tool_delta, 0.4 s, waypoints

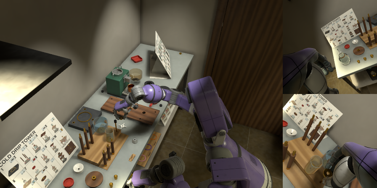R -117 1094 1100, 1 100 0, -99 1 12, 18, tips 15 30 125, 23 64 126, 6 62 126, -10 43 56. L 10 929 534, 0 100 0, 98 0 -20, 43, tips 15 -18 124, 24 -75 126, 6 -76 125, -10 -40 66. Base. Camera 1313, 0 64 77, 100 -1 0

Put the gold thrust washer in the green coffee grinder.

R491505493499500500486t500510498i499495499m500497498r500499501 L500500501500500500499t500499500i500501500r500500500 B501500500
